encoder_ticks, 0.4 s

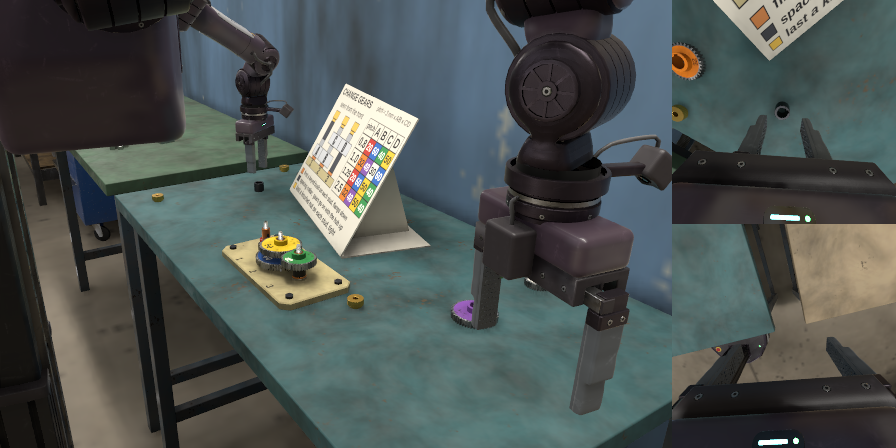R joints 9 112 -26 122 -65 10 117, 330 -437 1091, 0 0 -100, 0 -100 0, 110. L joints 73 62 -115 33 -58 27 25, 414 672 928, 0 0 -100, -72 -69 0, 44. Torso joints 881. Base. Camera 32 -747 1362, 36 85 -38, 92 -39 0
2155,3320,1753,3431,1304,2166,3380,110,2879,2752,744,2428,1383,2357,2330,44,881,0,0,2048

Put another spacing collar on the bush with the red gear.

2154,3320,1754,3430,1303,2166,3380,110,2880,2753,746,2433,1383,2352,2333,44,881,0,0,2048
